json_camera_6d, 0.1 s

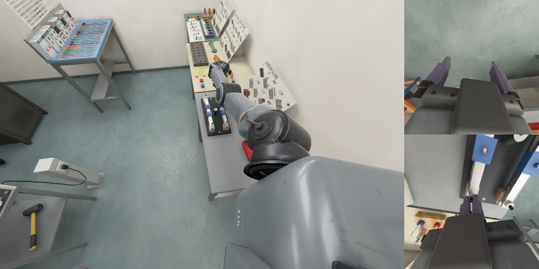R 128 -311 1017, 0 49 87, -85 45 -25, 9. L -469 561 490, 0 50 87, 22 -85 49, 94. Base. Head -77 60. Camera 1672, 0 -50 -87
{"right": {"position": [0.128, -0.311, 1.017], "rotation": [0.521, 0.741, -0.423, -0.854, 0.454, -0.255], "gripper": 0.009}, "left": {"position": [-0.469, 0.561, 0.490], "rotation": [-0.976, -0.190, 0.109, 0.219, -0.847, 0.485], "gripper": 0.094}, "base": [0.000, 0.000, 0.000], "head": [-1.350, 1.050]}

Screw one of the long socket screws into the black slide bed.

{"right": {"position": [0.127, -0.312, 1.016], "rotation": [0.456, 0.773, -0.441, -0.890, 0.398, -0.222], "gripper": 0.024}, "left": {"position": [-0.469, 0.561, 0.489], "rotation": [-0.976, -0.190, 0.109, 0.219, -0.847, 0.485], "gripper": 0.094}, "base": [0.000, 0.000, 0.000], "head": [-1.349, 1.051]}
